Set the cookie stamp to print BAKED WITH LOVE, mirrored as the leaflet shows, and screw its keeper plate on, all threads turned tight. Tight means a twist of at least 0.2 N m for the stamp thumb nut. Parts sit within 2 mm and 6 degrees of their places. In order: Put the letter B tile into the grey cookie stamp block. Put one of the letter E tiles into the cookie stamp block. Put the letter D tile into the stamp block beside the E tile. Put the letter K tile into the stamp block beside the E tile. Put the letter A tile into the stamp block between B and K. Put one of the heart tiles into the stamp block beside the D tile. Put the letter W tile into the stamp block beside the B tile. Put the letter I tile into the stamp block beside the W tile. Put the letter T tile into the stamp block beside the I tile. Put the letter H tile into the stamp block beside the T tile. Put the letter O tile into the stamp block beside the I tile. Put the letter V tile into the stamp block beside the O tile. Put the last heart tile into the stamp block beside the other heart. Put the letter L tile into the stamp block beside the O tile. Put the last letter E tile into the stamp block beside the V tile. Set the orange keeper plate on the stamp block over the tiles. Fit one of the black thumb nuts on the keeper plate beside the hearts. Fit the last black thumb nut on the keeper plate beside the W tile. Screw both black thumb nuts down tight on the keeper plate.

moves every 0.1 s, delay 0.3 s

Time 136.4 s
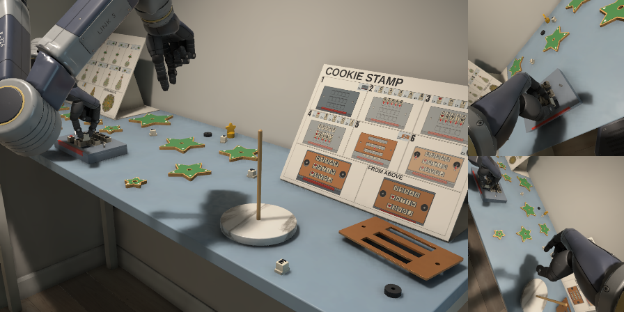C520 R468548490509600500523498597021t515522624i515572625m506544574r490540566l479539560e416548429 L396600576488599503428493431004t516467624i516441625m507454562r490457556l478458551e309570573

R539499455500514502500e510495501
R538500455500514502500e511490497
R538500455500513501500e512484493
R539499454500513501500e513482493
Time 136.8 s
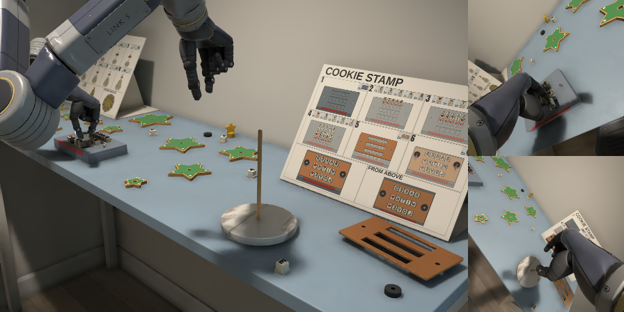C520 R485548470505600499543498590021t515522624i515572625m506544574r490540566l479539560e418544427 L396599576488599503428493431004t516467624i516441625m507454562r490457556l478458551e309570573

R539499455500514501500e516480494
R538505456500513502500e516481496
R536513459500512501500e515485499
R527530469500510500500e508498504
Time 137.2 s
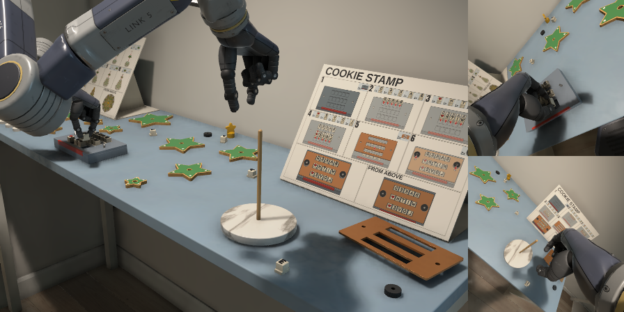C520 R503548450502600500560499580021t515522624i515572625m506544574r490540566l479539560e424537424 L396600576488599503428493431004t516467624i516441625m507454562r490457556l478458551e309570573

R517547480500507500500e501510508
R507557491e495519510
R501560498e492523512
R498561502e493523513
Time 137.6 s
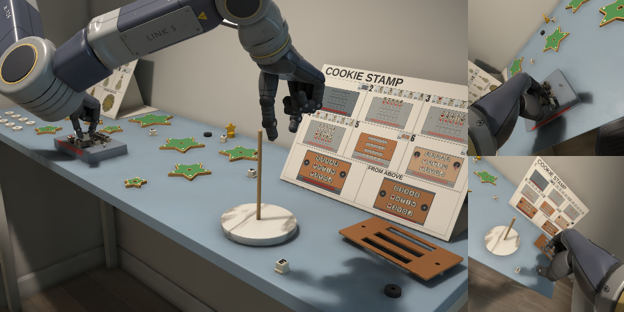C520 R514558437500600501570500571021t515522624i515572625m506544574r490540566l479539560e428533424 L396599576488599503428493431004t516467624i516441625m507454562r490457556l478458551e309570573

R498560502e495519514
R499558501e498515514
R499553500e501512513
R498543500e502508510
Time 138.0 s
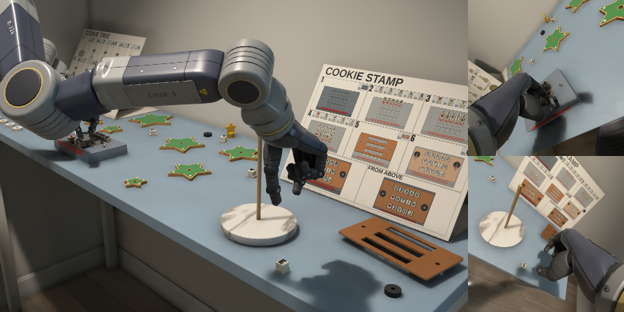C520 R516587435499600500571500570021t515522624i515572625m506544574r490540566l479539560e425544431 L396599576488599503428493431004t516467624i516441625m507454562r490457556l478458551e309570573

R498531500
R498516501
hold
R499499500
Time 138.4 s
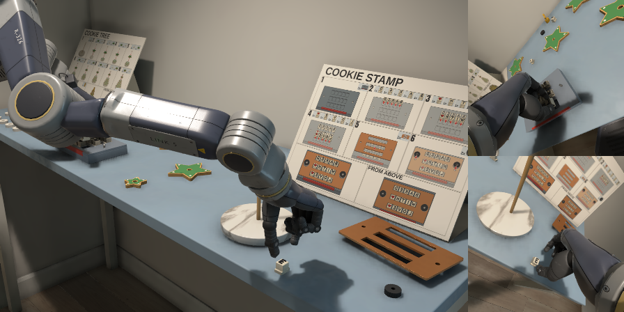C520 R516607435500600500571500570021t515522624i515572625m506544574r490540566l479539560e426547435 L396599576488599503428493431004t516467624i516441625m507454562r490457556l478458551e309570573

Lt500484495
hold
R499498500
hold
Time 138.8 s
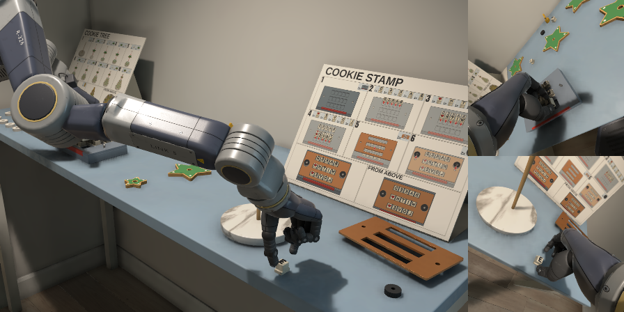C520 R515609435500600500571500570021t515522624i515572625m506544574r490540566l479539560e426548436 L396600576488599503428493431004t515467624i516441625m507454562r490457556l478458551e309570573

R499498501
R499497502
L498500501
hold
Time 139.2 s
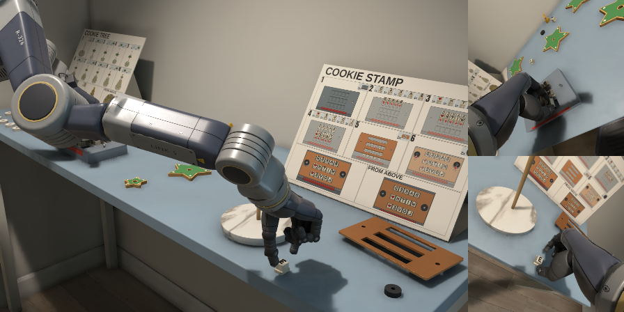C520 R516608435500600500571500570021t515522624i515572625m506544574r490540566l479539560e426548436 L396600576488599503428493431004t514467624i516441625m507454562r490457556l478458551e309570573

L499500500
hold
R498501500t500505500i500496500 L498502500501499500500
R497508499 L497509499501497499500
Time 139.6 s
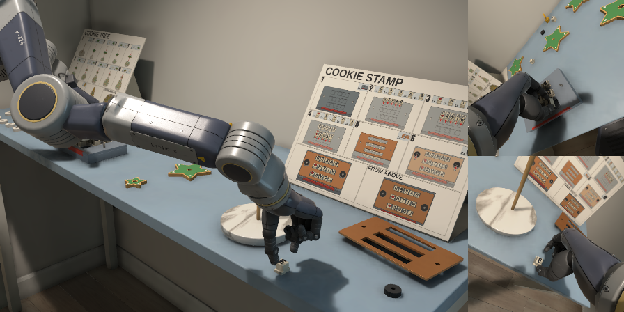C520 R516608436500600500571500570021t515522624i515572625m506544574r490540566l479539560e426548436 L396600576488599503428493431004t514467624i516441625m507454562r490457556l478458551e309570574

R497512499 L497513499501496499500
R497508500t500504500i500496500 L498511500
R498503500t499504500 L500507500t503484494
Rt499504500i499496500 L501504500
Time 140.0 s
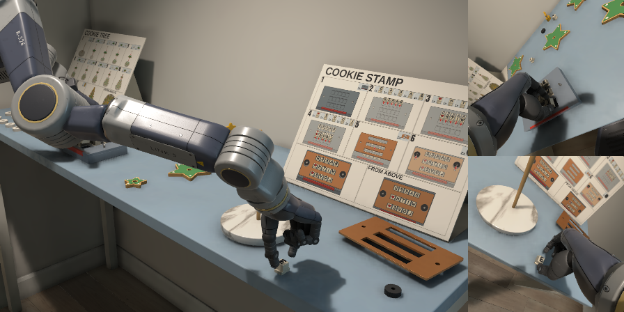C520 R515611435500600500571500570015t516526624i516568625m506544574r490540566l479539560e427548436 L395603575488599504431495428004t514467624i516441625m507454562r490457556l478458551e309570575

Rt500504500i500496500 L501501500500500498500
Rt500504500i500496500 L499500500499500493500
Rt500504500i500496500 L496501501498499490500
Rt500504500i500496500 L495503501498499492500
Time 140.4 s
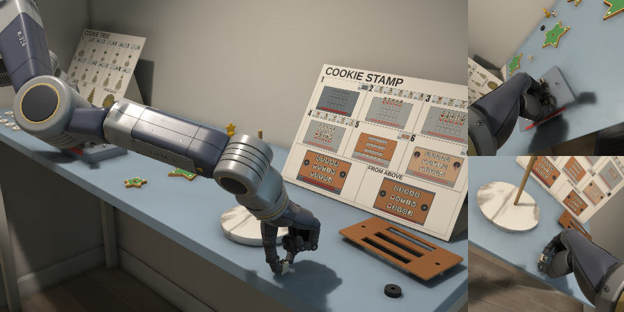C520 R515612435500600500571500570008t515531624i515564625m506544574r490540566l479539560e427548437 L396605575489599504431495428004t515467624i516441625m507454562r490457556l478458551e309569576

Rt500502499i500498499 L496504500499500495500
Rt501508497i501492497m500500499r500500499l500500499
R499499500t501514495i502486495m500500497r500500497l500500497
R499497500t502516494i503485494l501500497
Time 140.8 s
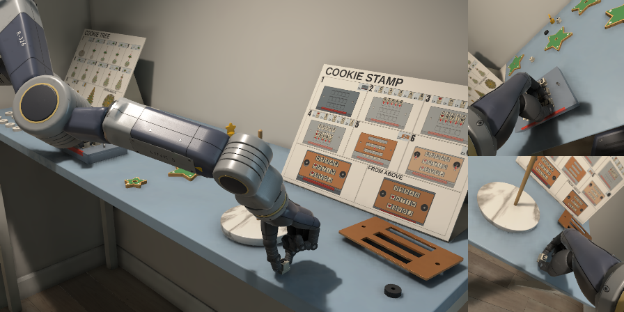C520 R515612436500600500571500570005t515533625i515562626m506544574r490540566l479539560e427548437 L395606576501600502431502427004t515467624i516442625m507454562r490457556l478458551e304565585

R498494500i503485495m500500497r500500497
R498486500m500500497r500500497l501501498
R499483501i502485495m500500497l501500498
R499489500m500500497r500500497l500500498
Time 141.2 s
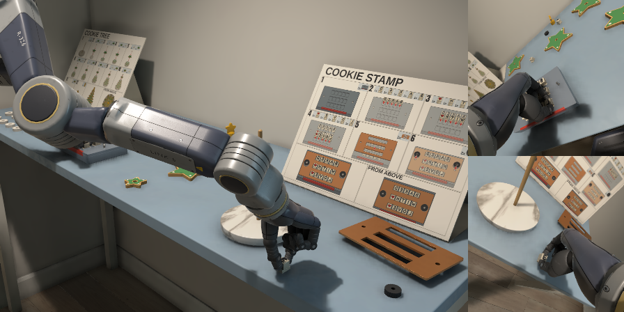C520 R515611435500600500571500570003t515535624i516560625m507544571r490540563l479539557e426548436 L395606576501600502431502427004t515467624i516442625m507454562r490457556l478458551e303565585

Rm500500497r500501497l500500498
hold
Rm500500497r500501498l500501498
hold
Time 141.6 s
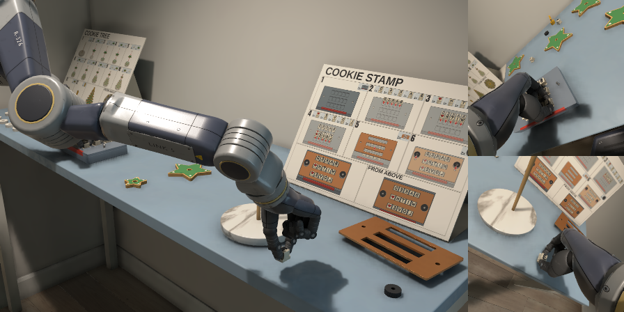C520 R515607436500600500571500570002t515535623i516561625m507544567r490540560l479540554e426548435 L395606576501600502431502427004t515467624i516442625m507454562r490457556l478458551e303565585

hold
Rt502514495m500501498r500501499l500501499
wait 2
R499487500r500501499 L498501499t502489497i502511497
R499472500 L497501498t500498499i500503499
